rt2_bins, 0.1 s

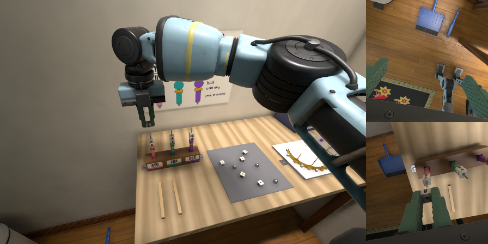R 595 -37 204, 0 0 -100, -9 -100 0, 14. L 489 381 245, 0 0 -100, 0 -100 0, 110. Base. Head -18 36. Camera 222 -27 465, 77 -25 -59, -31 -95 0

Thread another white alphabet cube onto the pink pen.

0 127 128 123 128 128 132 254 128 128 128 128 128 128 0 128 128 128 128 128
